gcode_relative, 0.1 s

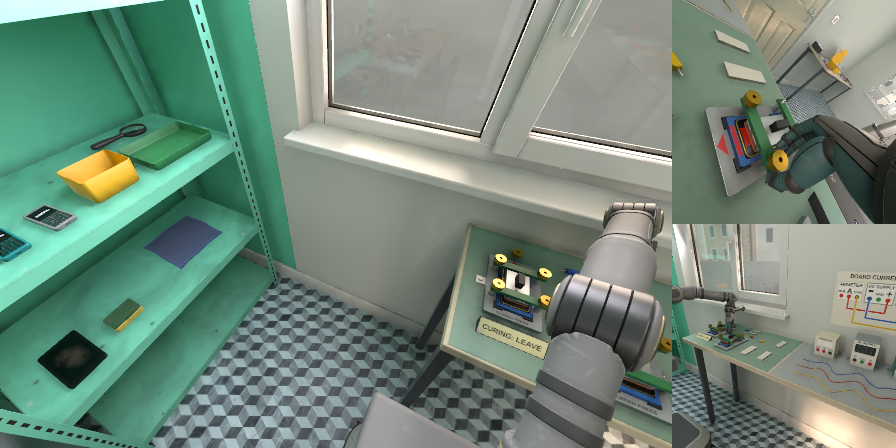R 478 -196 58, 1 0 -100, -88 -48 0, 31, tips 9 18 104, 19 61 105, 3 61 106. Base. Head 26 45. Camera 13 194 592, 63 31 -71, 44 -90 0

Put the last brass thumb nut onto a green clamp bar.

G4 P0
